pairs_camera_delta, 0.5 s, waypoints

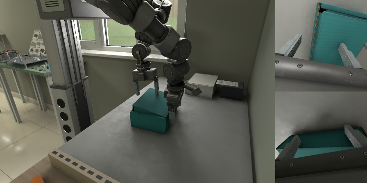R 166 88 714, 13 82 56, -41 56 -72, 110. L 48 8 813, 14 93 34, 89 3 -46, 92. Base. Camera 1224, -3 -92 -39

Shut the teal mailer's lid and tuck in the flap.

R: position x=+0 y=+0 z=+0 rotation rx=+0.1 ry=-0.1 rz=+0.0 | L: position x=-3 y=+12 z=+7 rotation rx=+3.1 ry=-2.7 rz=+5.9 grip=-1 | base forward=+0 left=+0 turn_left=+0.0
